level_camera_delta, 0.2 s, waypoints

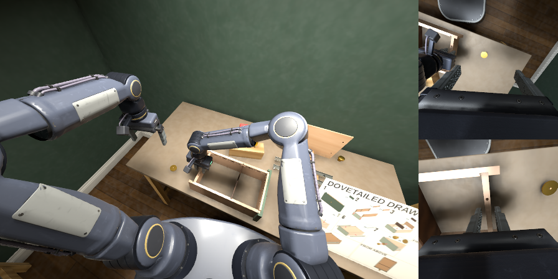R -43 694 367, 0 100 0, -91 0 41, 26. L -227 456 368, 0 100 0, -99 0 17, 110. Base. Camera 1583, 0 78 63, 100 0 0

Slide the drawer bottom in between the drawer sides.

R499455499500500500500 L500500500 B500500500
